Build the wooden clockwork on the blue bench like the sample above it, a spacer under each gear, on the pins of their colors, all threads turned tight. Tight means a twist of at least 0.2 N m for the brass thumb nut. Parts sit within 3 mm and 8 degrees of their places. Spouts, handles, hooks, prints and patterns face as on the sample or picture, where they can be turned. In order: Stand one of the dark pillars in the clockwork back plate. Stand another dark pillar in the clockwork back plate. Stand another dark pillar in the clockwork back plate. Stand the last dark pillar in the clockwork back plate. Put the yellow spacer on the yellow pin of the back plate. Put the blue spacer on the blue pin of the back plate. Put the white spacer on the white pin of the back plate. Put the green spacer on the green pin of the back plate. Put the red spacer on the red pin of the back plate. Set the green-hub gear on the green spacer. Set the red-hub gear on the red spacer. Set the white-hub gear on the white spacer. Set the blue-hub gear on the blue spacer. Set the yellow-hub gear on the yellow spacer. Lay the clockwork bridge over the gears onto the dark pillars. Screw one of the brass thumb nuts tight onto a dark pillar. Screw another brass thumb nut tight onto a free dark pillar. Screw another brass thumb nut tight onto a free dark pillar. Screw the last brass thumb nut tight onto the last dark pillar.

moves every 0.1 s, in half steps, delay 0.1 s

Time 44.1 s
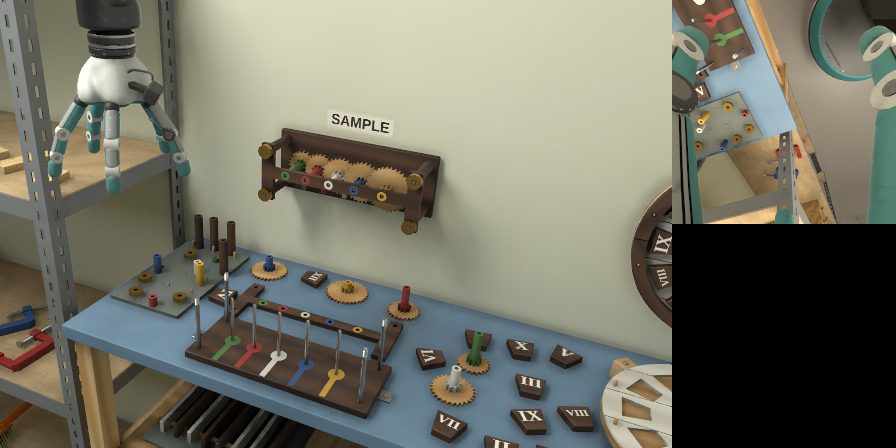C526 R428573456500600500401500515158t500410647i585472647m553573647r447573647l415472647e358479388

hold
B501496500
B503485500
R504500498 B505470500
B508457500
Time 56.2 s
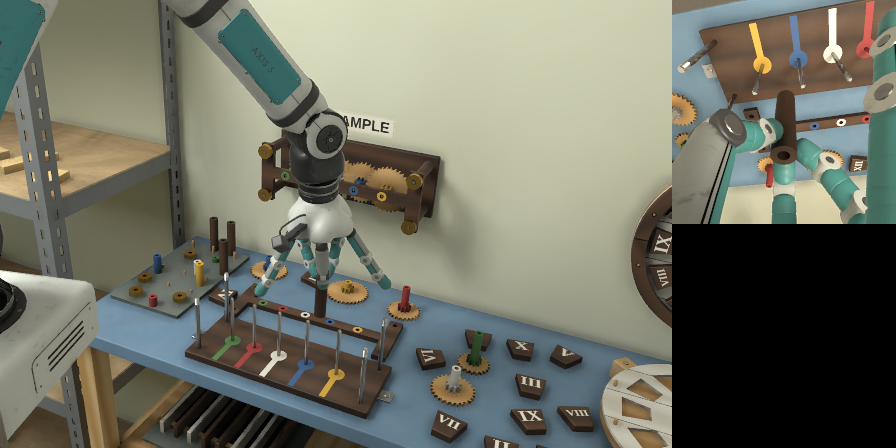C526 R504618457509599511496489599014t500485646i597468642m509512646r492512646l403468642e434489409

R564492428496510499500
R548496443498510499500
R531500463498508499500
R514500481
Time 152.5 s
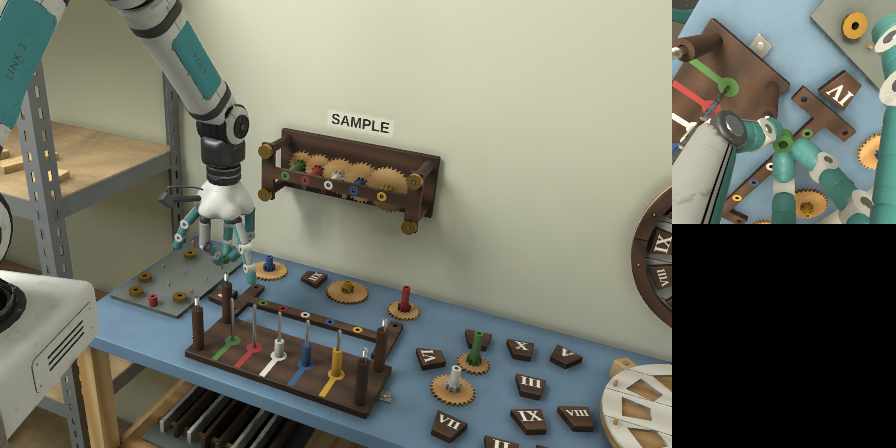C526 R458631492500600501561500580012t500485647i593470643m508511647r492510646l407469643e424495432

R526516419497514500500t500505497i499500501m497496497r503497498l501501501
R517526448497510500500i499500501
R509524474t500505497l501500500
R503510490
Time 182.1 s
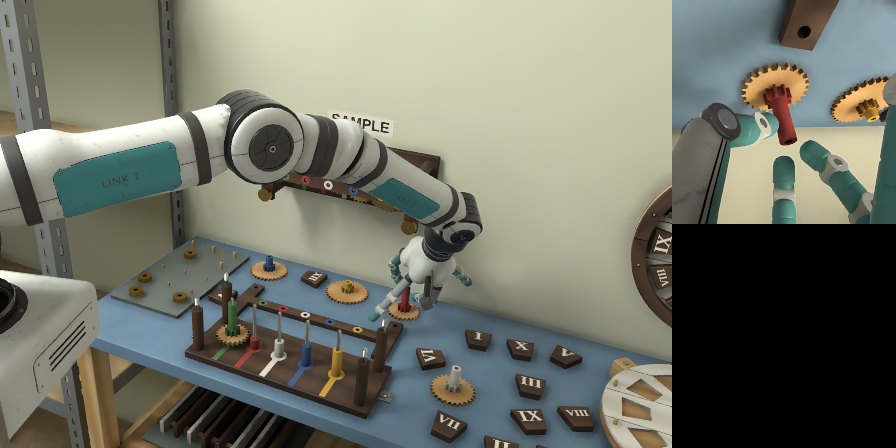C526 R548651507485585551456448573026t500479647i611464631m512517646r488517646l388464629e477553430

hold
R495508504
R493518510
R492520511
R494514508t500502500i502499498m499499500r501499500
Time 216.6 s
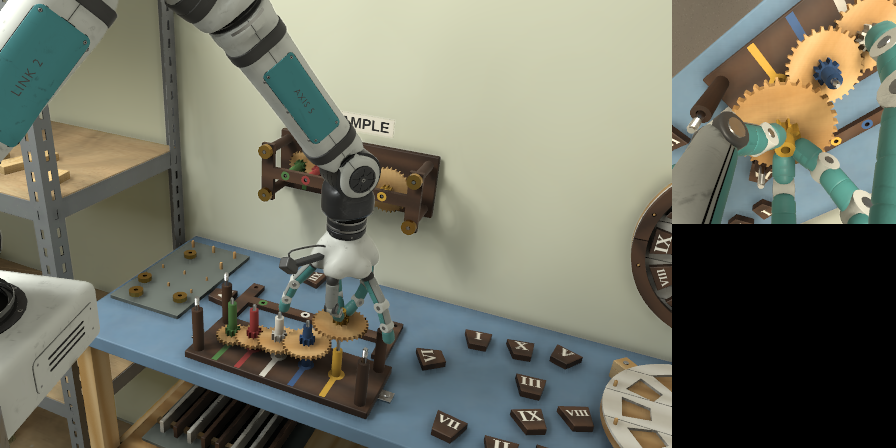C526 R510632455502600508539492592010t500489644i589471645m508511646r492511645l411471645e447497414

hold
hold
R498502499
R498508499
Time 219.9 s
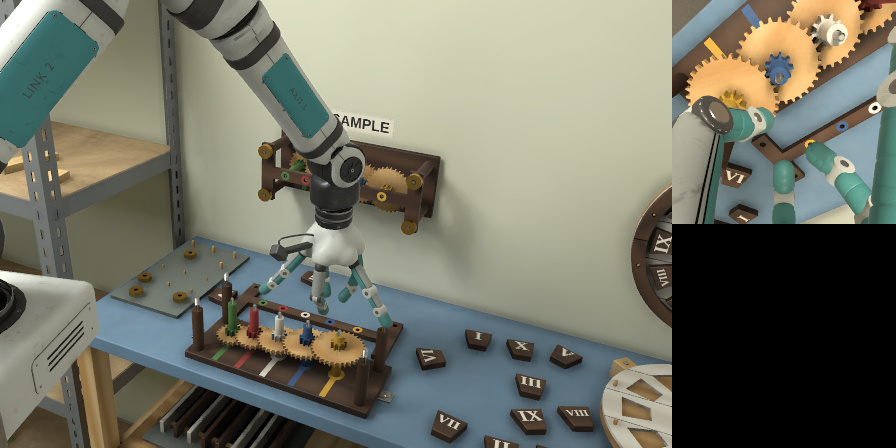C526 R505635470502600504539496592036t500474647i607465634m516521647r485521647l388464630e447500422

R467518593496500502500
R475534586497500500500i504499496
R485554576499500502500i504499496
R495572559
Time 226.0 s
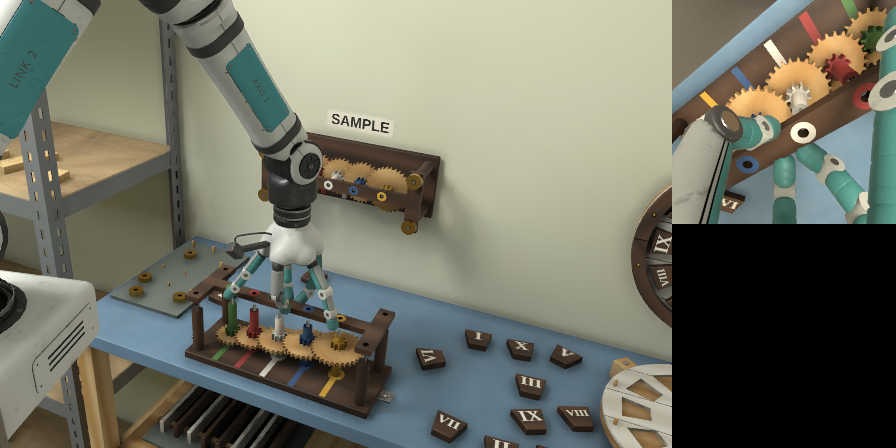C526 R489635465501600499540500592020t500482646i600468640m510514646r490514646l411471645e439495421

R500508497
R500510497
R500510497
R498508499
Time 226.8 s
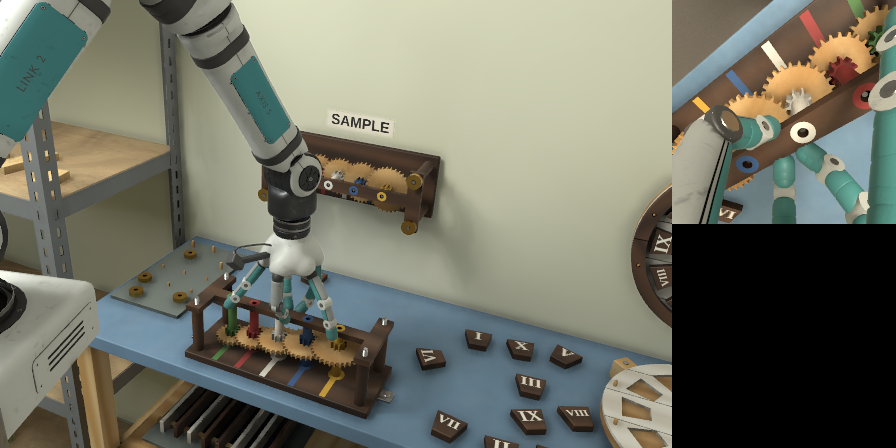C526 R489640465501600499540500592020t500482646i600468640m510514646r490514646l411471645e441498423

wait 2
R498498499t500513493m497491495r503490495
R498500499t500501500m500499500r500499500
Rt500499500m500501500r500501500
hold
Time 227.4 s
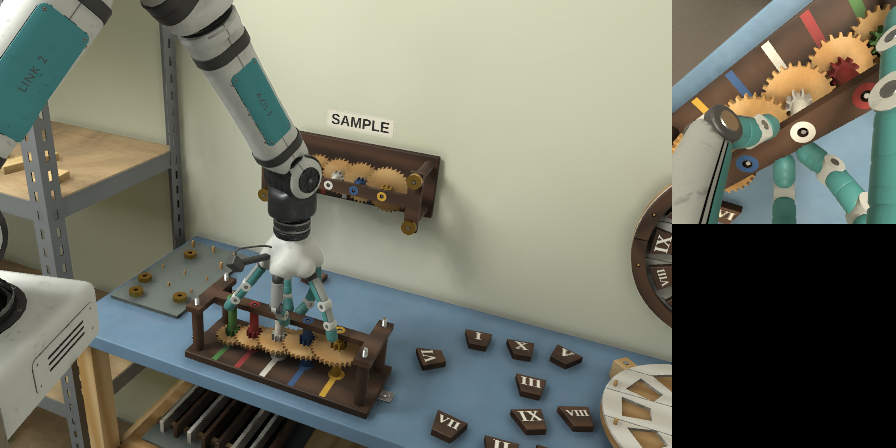C526 R489641465501600499540500592023t500480647i600468640m511516646r489515646l411471645e442498424

Rt500500499m501500499r499500499
Rt500500499m501500499r499500499
Rt500496500i501500499m503503500r496503500l498500499
Rt500494500i506498495m505506501r495506501l489496494
Ri509497493m504505501r496505501l487496492
Rt500498500i509497493m502502501l484495490
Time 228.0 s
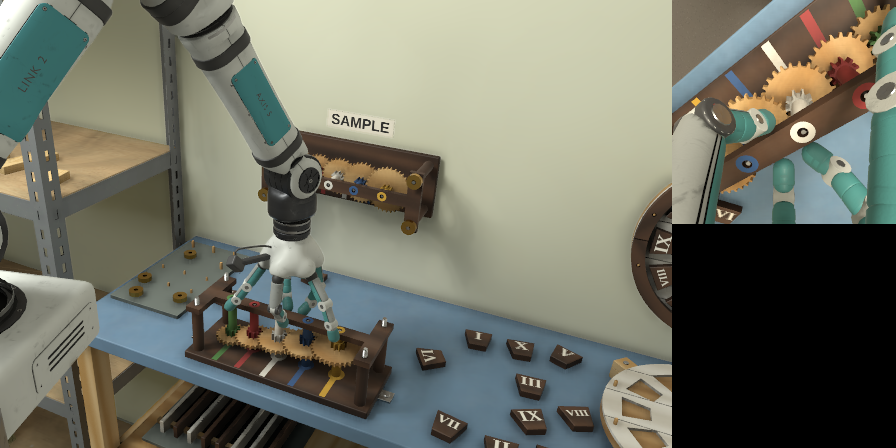C526 R489641465501600499540500592034t500475647i600468640m514520646r485520646l405469642e442498424

Ri506498495l487496491
R500496497i504498496l490497493
R500488497i506498495
R498474499l498499498
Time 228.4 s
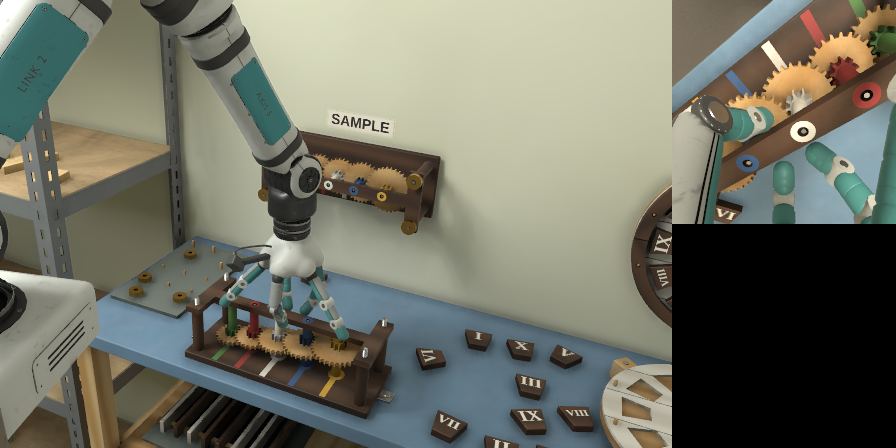C526 R489641465501600499540500592037t500474647i607465634m515521647r484521647l390464632e441498424

R498464499l499499499
R500464497l498499498
R498474496
R498488499
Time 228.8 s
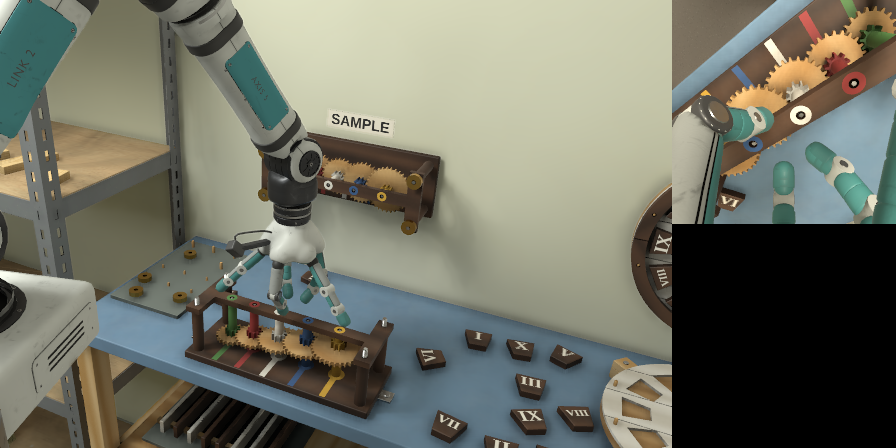C526 R489634465501600499540500592037t500474647i612464630m515521647r484522647l388463630e438495421

R498496499i501500499
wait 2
Rt500498501i499500501m502502501r499502501l501500501
Rt500484505i493502506m510514505r491513505l507502506
Rt500463506i484505512m523532505r478531505l516505512
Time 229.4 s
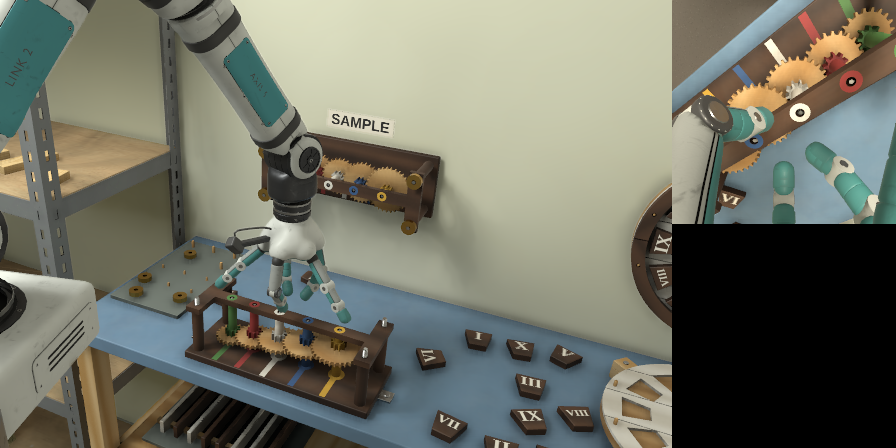C526 R489633465501600499540500592038t500473647i613464629m515521647r484522647l387463629e438494420

Rt500451501i477507515m531543500r469543500l523508515
Rt500457496i480506512m528538495r472538495l520507512
Rt500472494l513504506
Rt500485495
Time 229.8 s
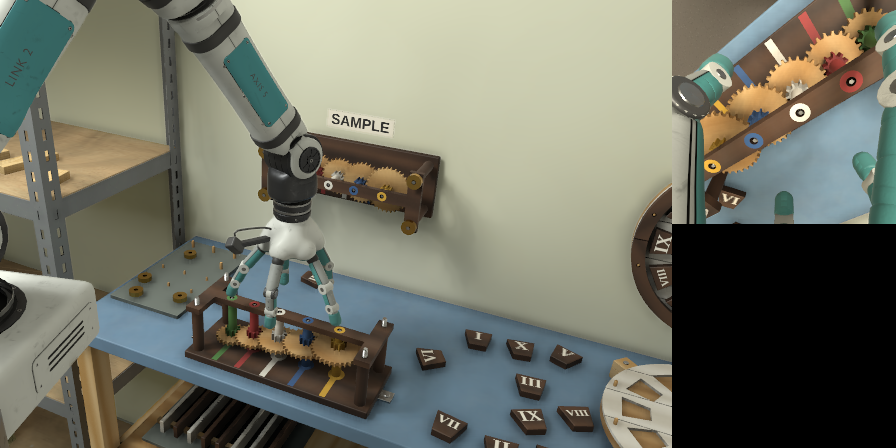C526 R489633465501600499540500592138t500423651i592470644m545563651r455563651l408470644e438494420

Rt500494498i497501501
hold
Rt500501500
R497496500500498500500t500506500i497501500m498498500r502498500l503501500
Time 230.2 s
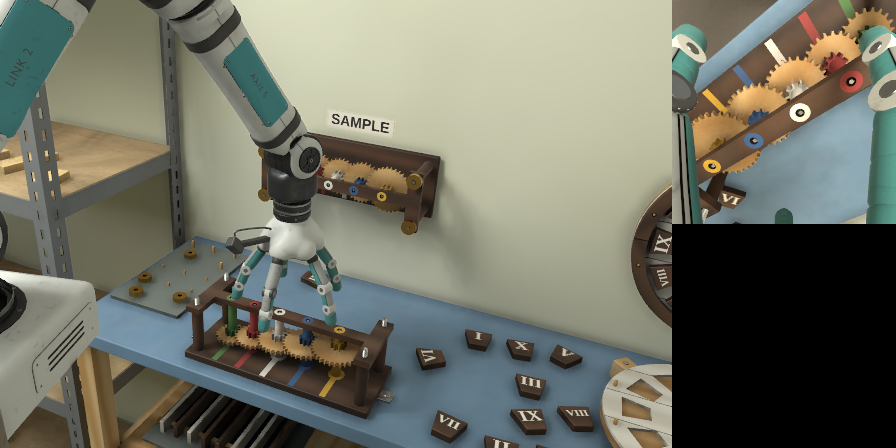C526 R489633465501600499540500592158t500409647i585472647m553572647r447572647l415472646e438494420

R493490502500496500500t500509500i494502500m496495500r504495500l507502500
R486486509500494500500t500510500i492503500m494493500r505493500l509503500
R475492516500490500500t500510500i491503500m494492500r506492500l510503500
R467496523500488500500t500508500i491503499m494492499r506492500l510503500
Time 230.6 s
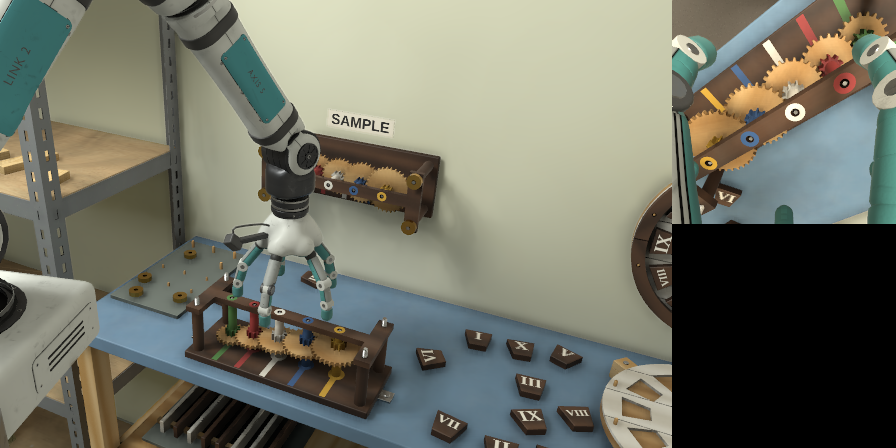C526 R487631466501600499537500593149t500418647i579474647m549567647r451567647l422474647e436494420

R461498528500484500500t500506500i491503499m494492499r506491500l510504500
R459498531502482501500t500505500i491503500m494492500r506491500l510504500
R456498532502482501500t500505500i491503500m494492500r506491500l510504500
R456498532500482500500t500506500i490503500m494491500r506491500l510503500
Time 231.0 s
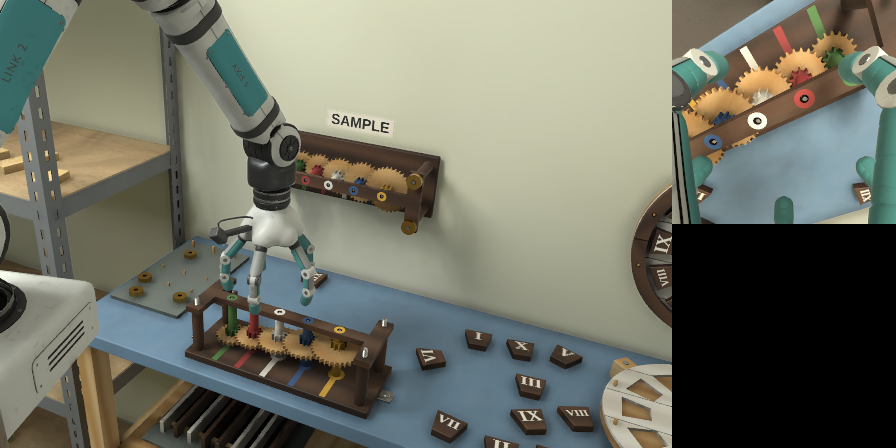C526 R479631473501600499526500597126t500428647i567478647m541557647r459556647l434479647e433493422

R456498532500480500500t500507500i489503500m494491500r507491500l511503500
R456500532502480501500t500508500i489504500m494491500r507491500l511503500
R454500531502482501500t500508500i489504500m493491500r507491500l511504500
R454498531500482500500t500509500i489504500m493490500r507491500l511504500
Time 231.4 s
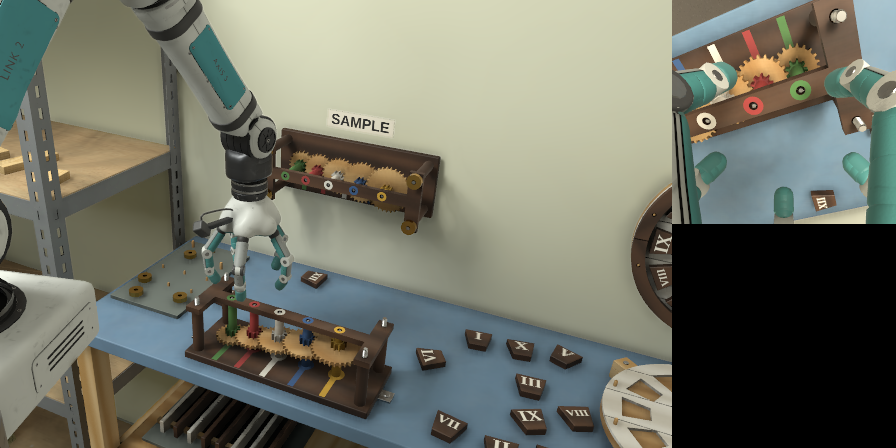C526 R470631480501600500512500599103t500436647i555482647m534546647r467546647l447483647e429493425

R456498532500482500500t500508500i489503500m493490500r507491500l511504500
R457498533502482501500t500509500i489503500m493490500r507491500l511504500
R456498532500482503500t500509500i489504500m493491500r507491500l511504500
R456498532500482503500t500510500i489504500m493491500r507490500l511503500
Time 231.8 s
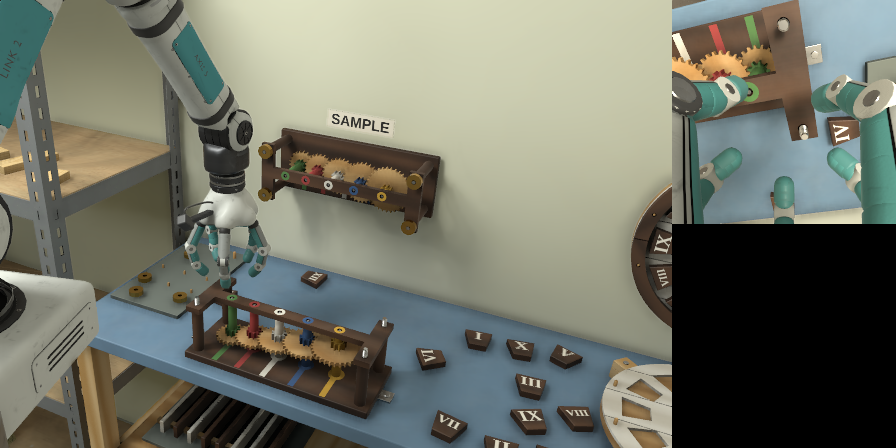C526 R460631488501600500498500600077t500447647i542486647m525535647r475535647l460487647e425493429

R457498533500482500500t500511500i489504500m493491500r507490500l511503500
R456498532500480500500t500511500i494502500m497495500r504495500l506502500
R456498532502480501500t500511500i494502500m497495500r503495500l505502500
R457500530502482501500t500511500
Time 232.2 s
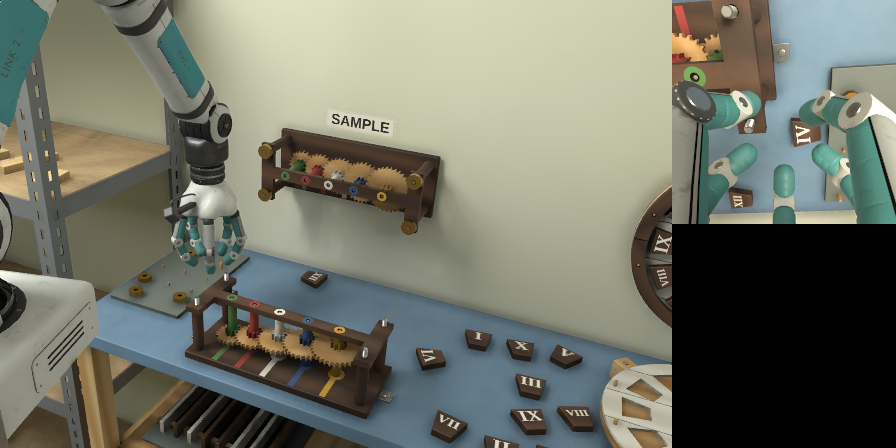C526 R449631495501600499483501599051t500461647i530490647m518525647r483524647l472491647e421494432

R459504531500482500500t500506500
R459510531500480500500t500506499r501499499
R461516528502480501500
R466524525502480501500
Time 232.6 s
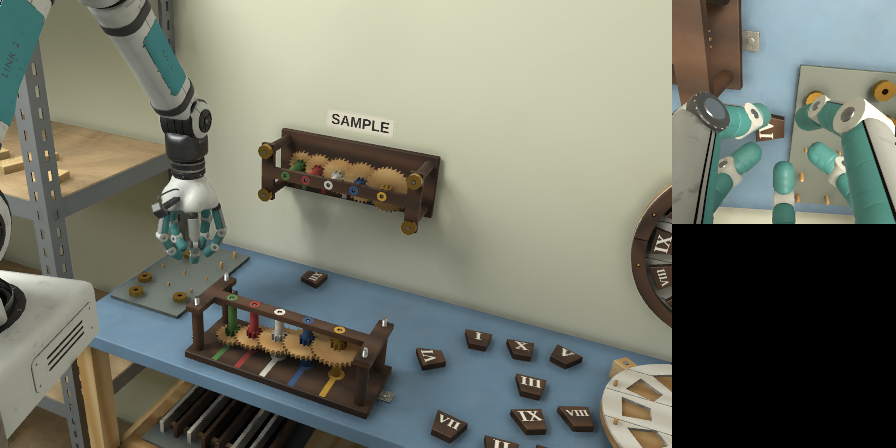C526 R440632503501600499469501595040t500471647i526492647m516522647r484522647l474492647e417496436

R472534521502482501500t500501500
R478544516502484501500
R486548509500484500500
R492550504500486500500
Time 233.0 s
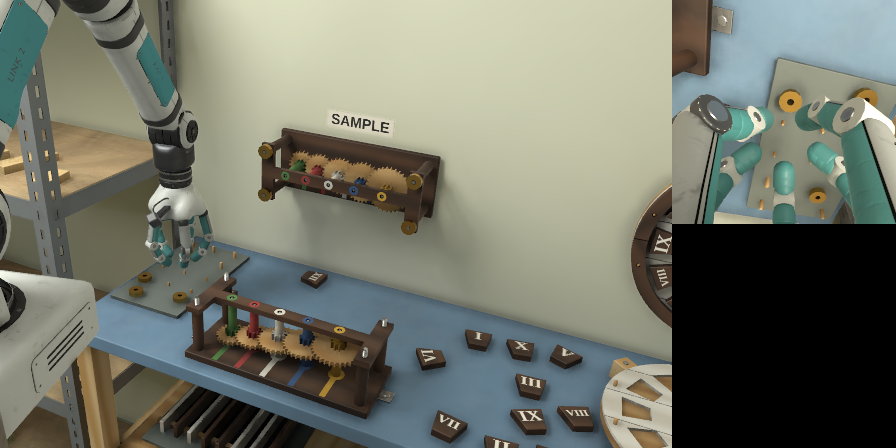C526 R433640508500600500456500590038t500473646i526492647m516522647r485521646l475492647e416501443

R496548502502490501500
R498544499502492501500
R501538498500494500500
R501528498500496500500
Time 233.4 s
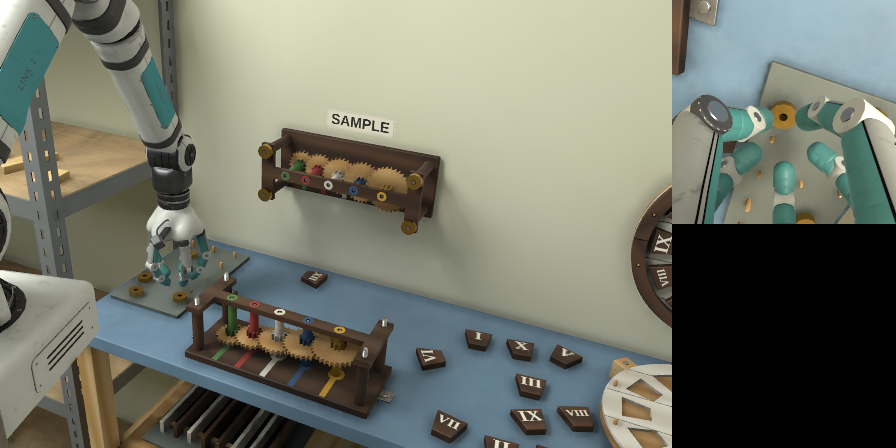C526 R432651509500600500448500585038t500473646i526492647m516522647r485521646l475492647e417507450

R501520498502496501500
R501512496
hold
R501498498
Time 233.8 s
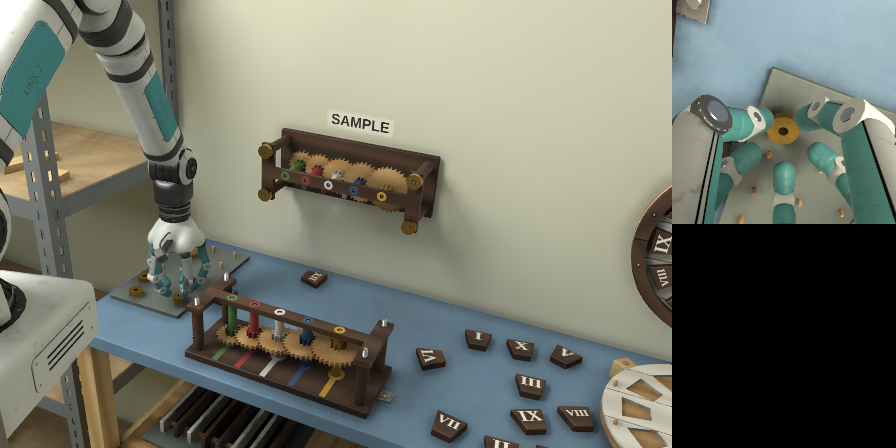C526 R432657509500600500445500584038t500473646i526492647m516522647r485521646l475492647e418510452

hold
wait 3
R502498497
hold
hold
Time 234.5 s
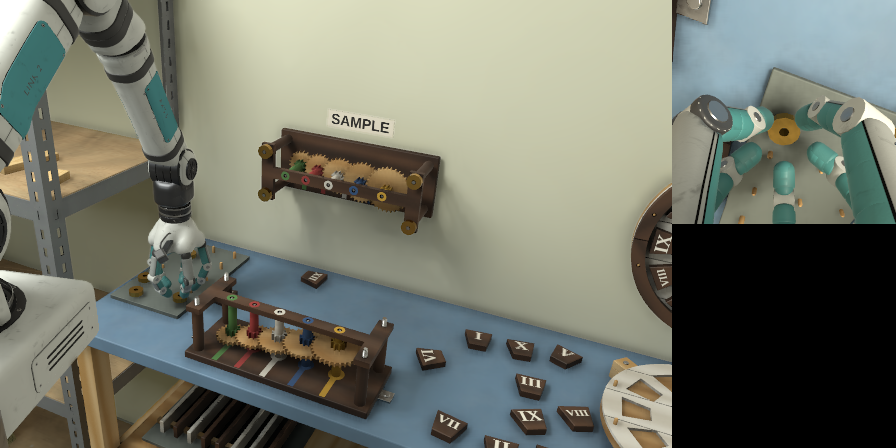C526 R432657509500600500445500584038t500473646i526492647m516522647r485521646l475492647e418510452

hold
R500512500
R500524500
R500526500498500499500
R500520500t500501500i497501499m498498499r501499500l503501499
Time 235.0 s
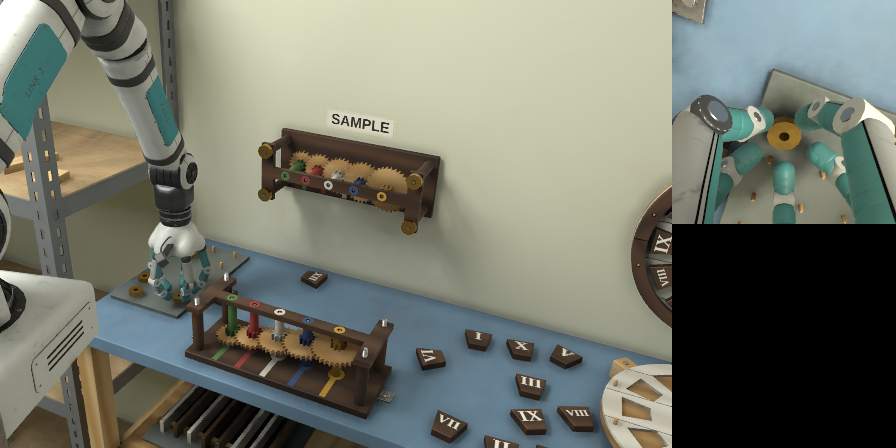C526 R432659509500600500445500584038t500473646i526492647m516522647r485521646l475492647e418512454

R501512498t500505500i494502499m496495499r503496500l506502499
R501504498m497496500l505501500
Rt500505500i495501500m497496500r503496500l504501500
Rt500505500i496501500m497496500r503496500l504501500
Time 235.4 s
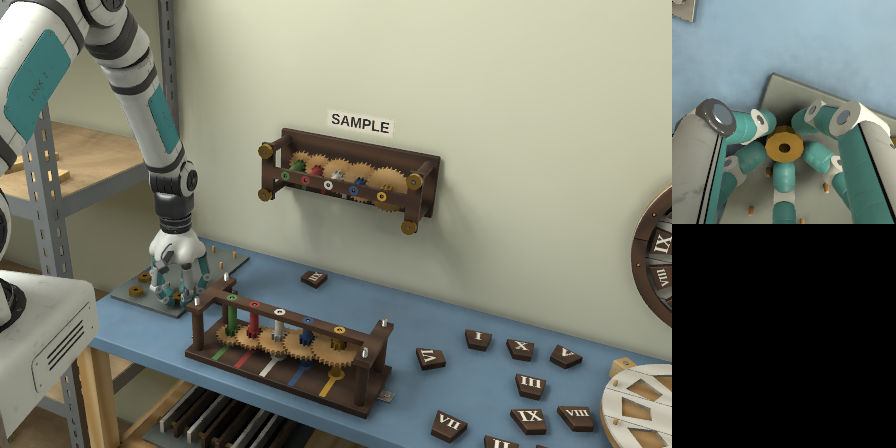C526 R432663509500600499445501584032t500476646i522493646m514519646r486520647l478493646e418514456

Rt500505500i496501500m497496500r503496500l505502500
Rt500499500i500501500m500499500r500499500l505502500
Rt500505498i494502497m496494497r504494497l506502497
Rt500512494i484505491m490486491r510486491l514504491
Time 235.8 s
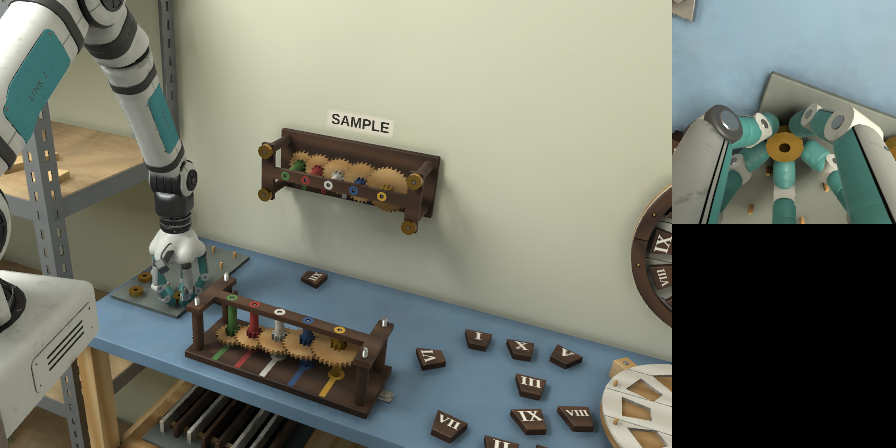C526 R432662510500600500445500584026t500479648i520494647m512517648r488517648l482494648e418514456

R500490497t500518489i476508484m485480484r515480484l522507484
R501478498t500518489i476508484m484479483r515479483l523507484
R501474498i477508485m485480484r514479484
R501478496
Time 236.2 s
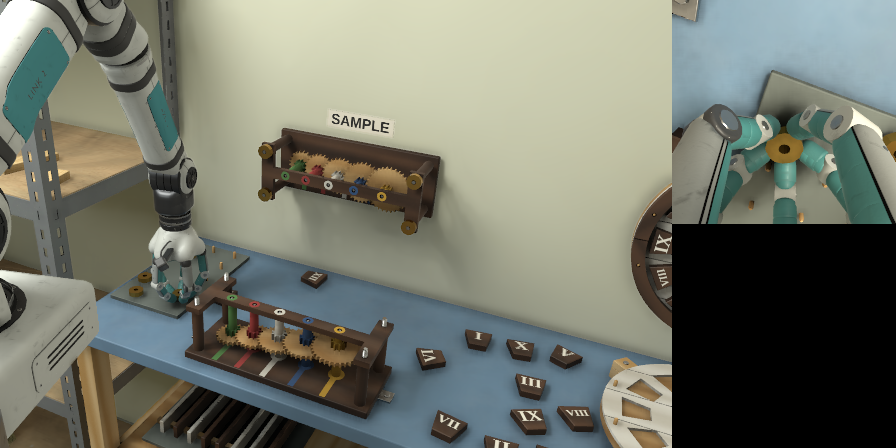C526 R432660510500600500445500584022t500481646i517493646m511515646r490516646l483495646e418513455

Ri478509486m486480485
R501494498
hold
hold
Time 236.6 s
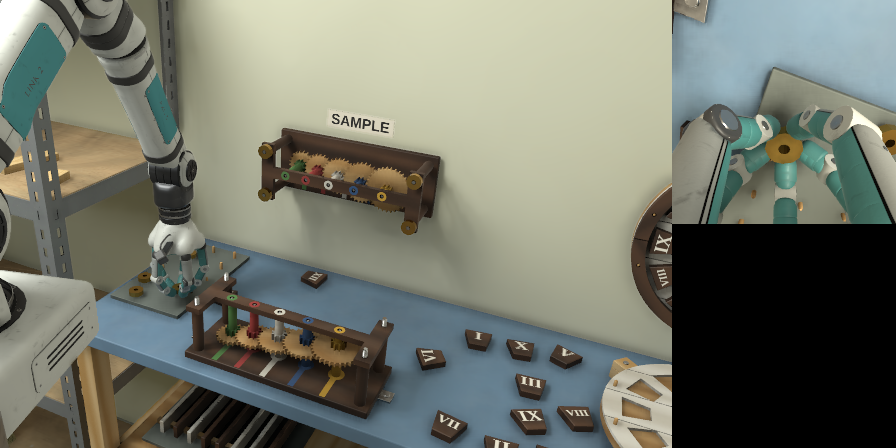C526 R432658509500600500445501584022t500481646i517494646m511515646r490516646l483495646e418511453

R501472498
R502444497r512478485
R505418494500498500500
R512404487500494500500
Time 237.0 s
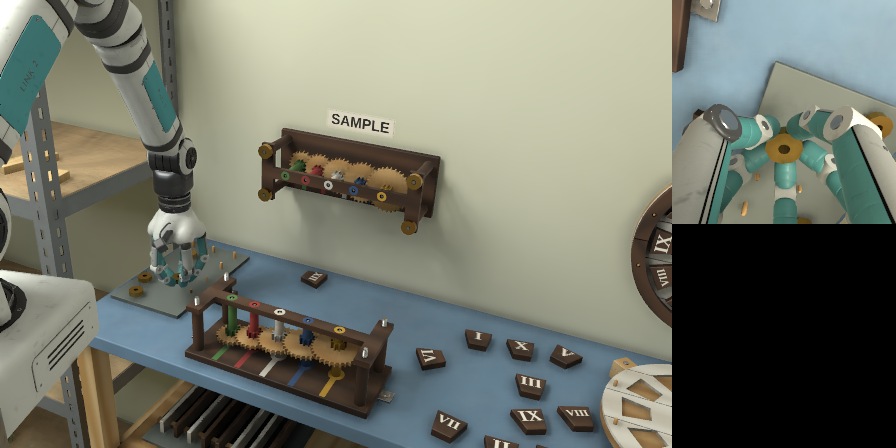C526 R432650509500600500445501584022t500481646i517494646m511515646r489516646l483495646e417507450

R536410469500486500500
R559430452500478500500
R574458438500472500500
R582482432500466500500
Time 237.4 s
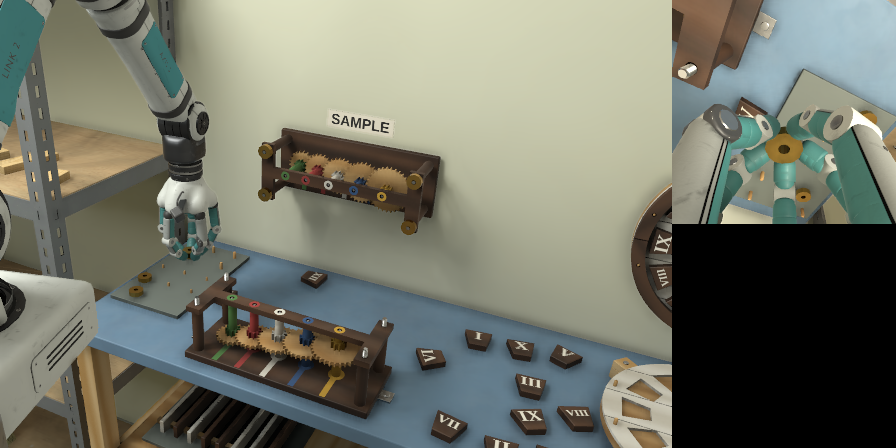C526 R442632502501600500435500576022t500481646i517494646m511515646r489516646l483495646e417496437

R583496430500464500500i479510486l524506485
R583500430500466500500
R586498430498466499500
R586498430498464499500
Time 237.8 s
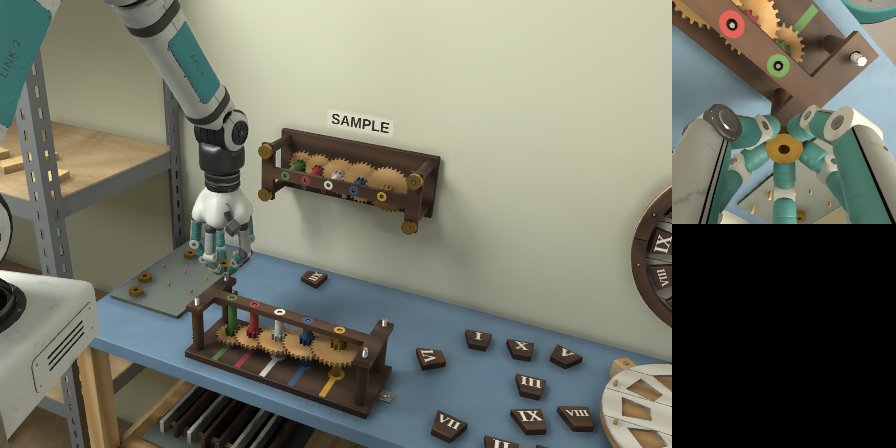C526 R460631486500600501417499556022t500481646i518494646m510516646r489516646l483494646e424493428

R584500428500464500500
R584500428500466500500
R584500428498466499500m488479485l523508484
R583500430500464497500
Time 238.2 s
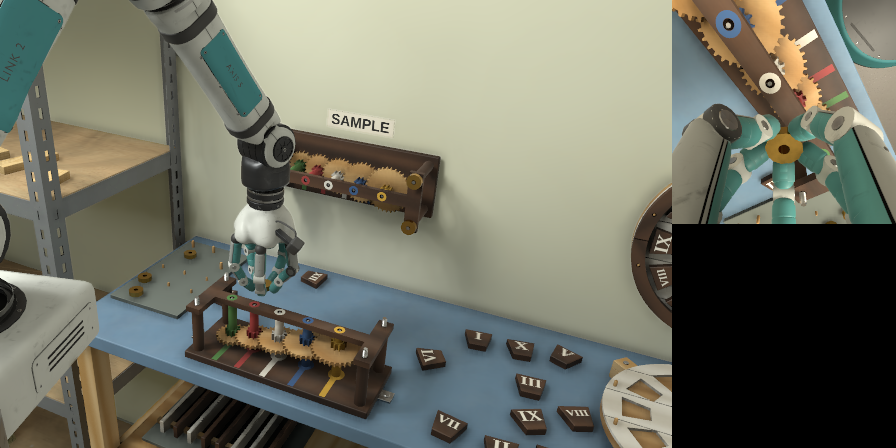C526 R479631471499600501405499532022t500481646i518495646m510516646r488515646l483493646e432493422

R583498430500464497500
R583498430498464499500i478507487m489478485l523509485
R583498430500464500500
R583500430500466500500
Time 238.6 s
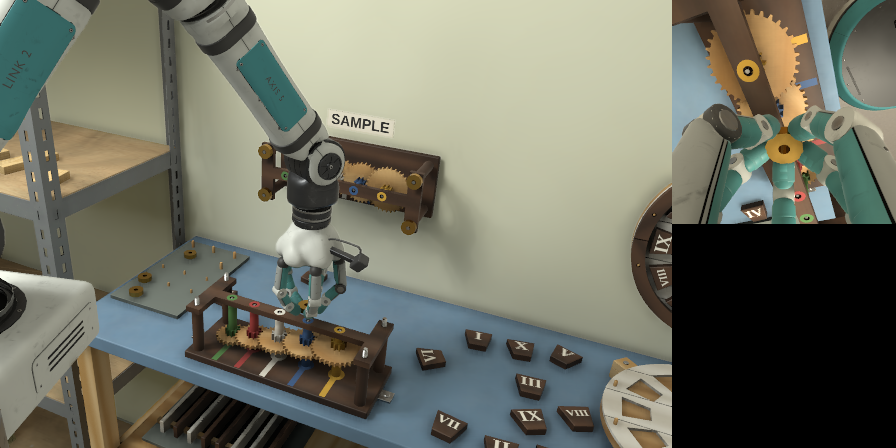C526 R498632456500600500400500505022t500481646i518495646m510516646r489515646l483494646e441494416

R580500430500466497500
R575502437500468497500
R557504451500476500500
R538504466500484500500i478510486l523507485
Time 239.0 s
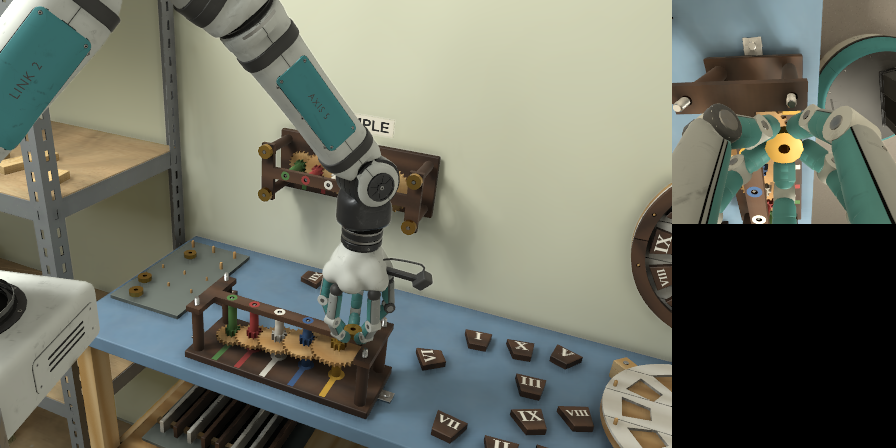C526 R516632441500600501402500481022t500481646i517493646m511515646r489516646l483495646e450498411

R518502483500492497500
hold
hold
hold
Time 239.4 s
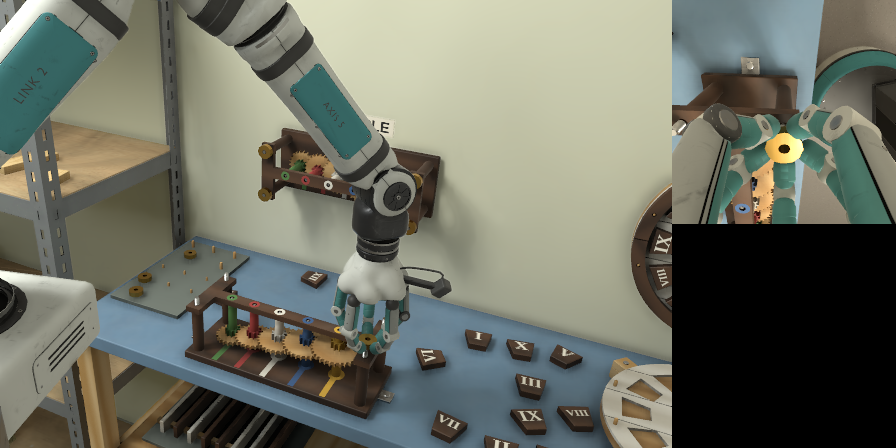C526 R520633438500600500403500475022t500481646i517493646m511515646r489516646l483495646e453499409

R498498499
Rm486480485r512478485l524506485
hold
R496498499
hold
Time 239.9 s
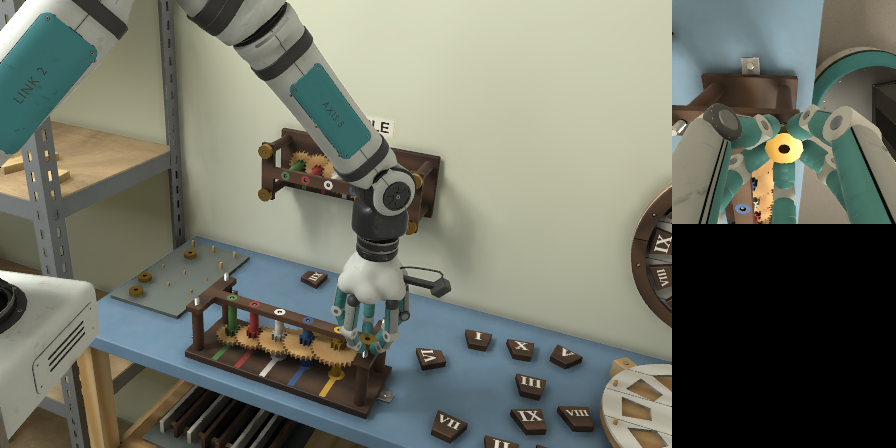C526 R520633438500600500403500476022t500481646i517494646m511515646r489516646l483494646e453499409

hold
hold
R497498500
R499502502
R499504502
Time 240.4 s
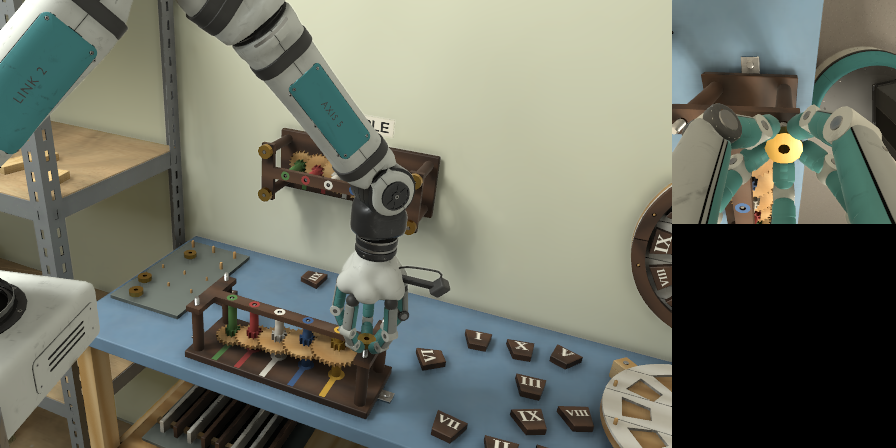C526 R520633438500600500403500476022t500481646i517494646m511515646r489516646l483494646e453499409

R497506500
R497508500
R498510499
R498510499
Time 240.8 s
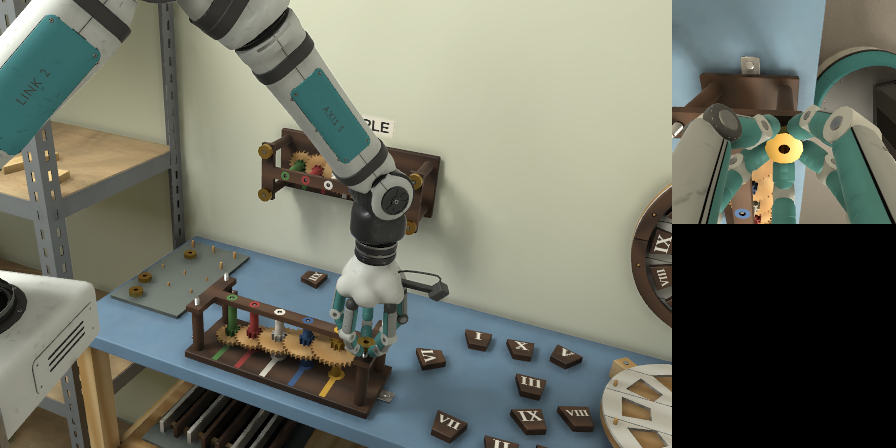C526 R520635439500600500403500476022t500481646i517494646m511515646r489516646l483494646e453500410

R498510499i479510486m488479485l524507484
R498508499
R498504499
R498498499
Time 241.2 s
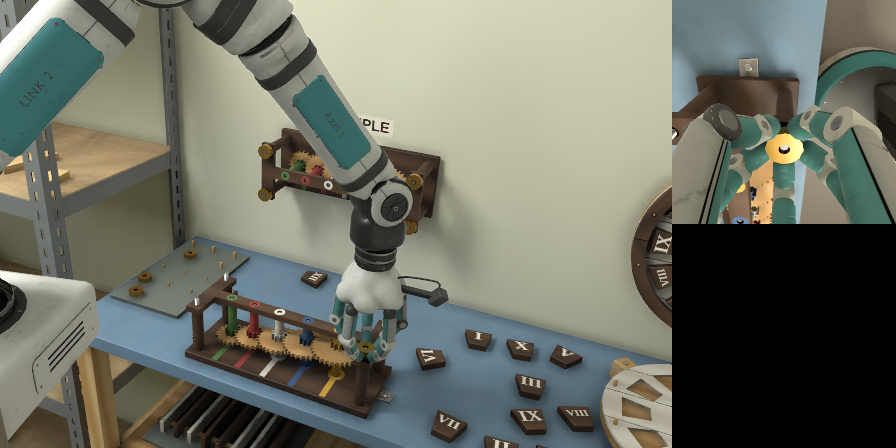C526 R520637438500600500403500476022t500481646i518494646m511515646r488516646l483494646e455501410

hold
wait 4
R497498500500544500500
R497498500500588500500
R497498500500602500500
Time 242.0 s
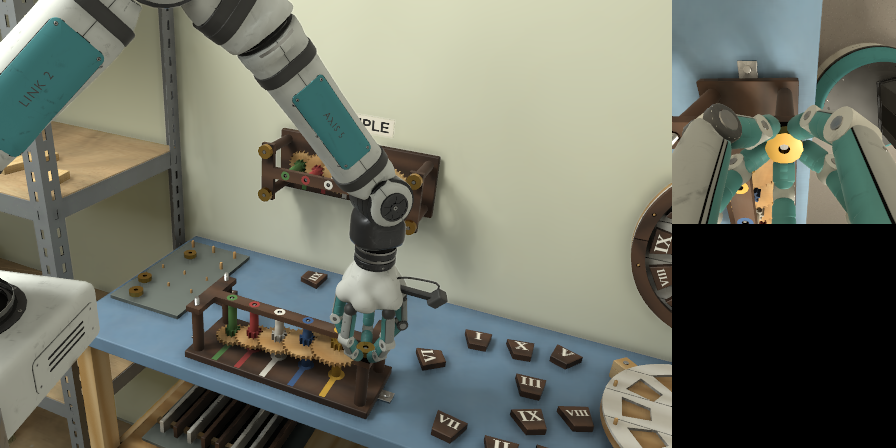C526 R520637438500600500401500489022t500481646i518494646m511515646r489516646l483494646e455501410

R497498500500604500500
R497498500500604500500
R497498500502604501500
R497498500502604501500
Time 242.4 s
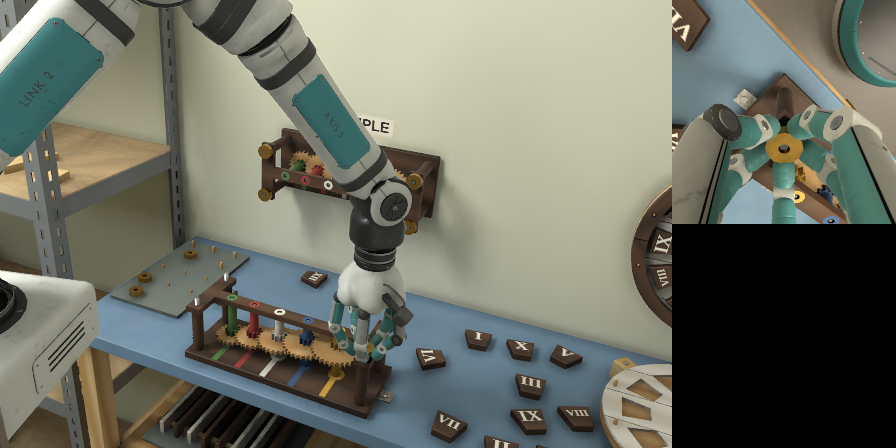C526 R520637438500600500422500563022t500481646i518494646m511515646r489515646l483494646e454501410

R497498500500604500500
R497498500500604500500
R499498502500604500500
R499498502500604500500
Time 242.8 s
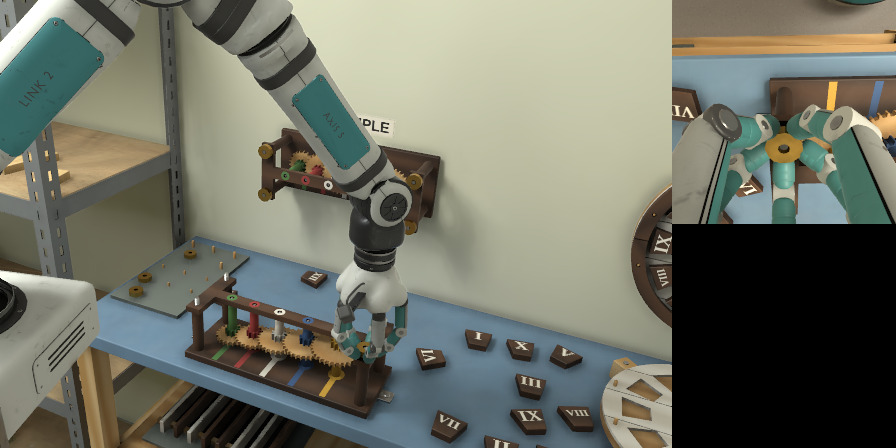C526 R520637438500600500491500600022t500481646i517494646m511515646r489515646l483494646e454501410

R497498500502604501500
R497498500502604501500
R499498502500604500500
R499498502500604500500
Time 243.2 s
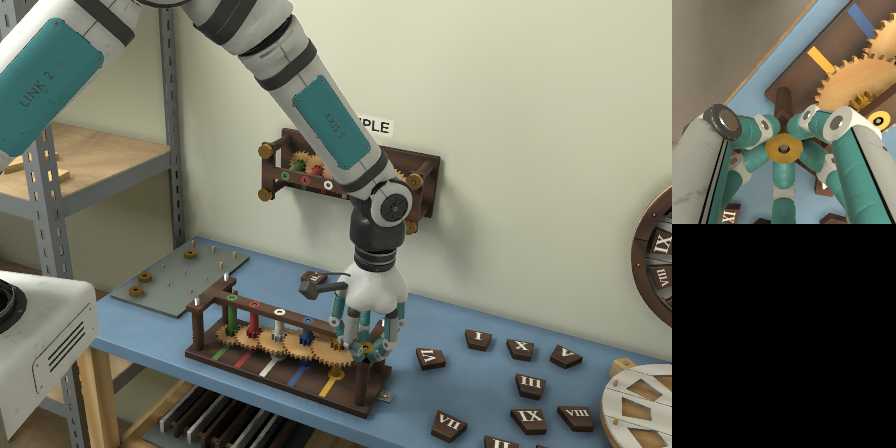C526 R520637438500600500565500576022t500481646i517494646m511515646r488515646l483494646e455501410

R497498500500604500500
R497498500500604500500
R499498502500602500500
R499498502500604500500
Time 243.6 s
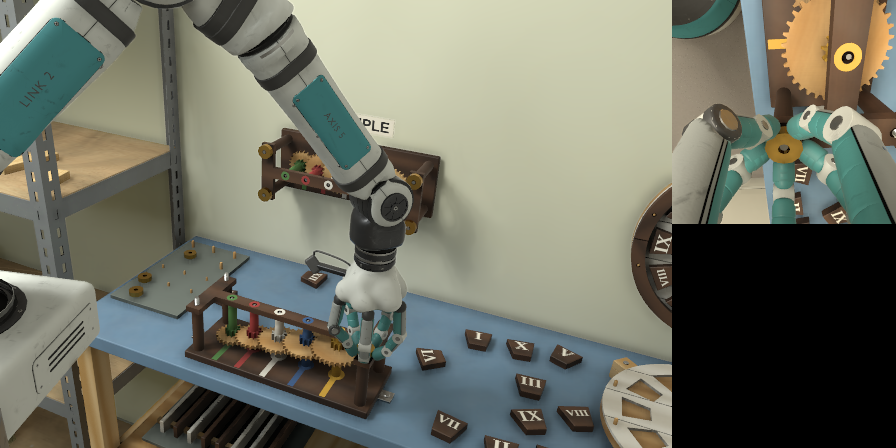C526 R520638438500600500600500507022t500481646i517494646m511515646r488516646l483494646e455501410

R497498500500604500500
R497498500501604498500
R497498500501604498500
R499498502500604500500
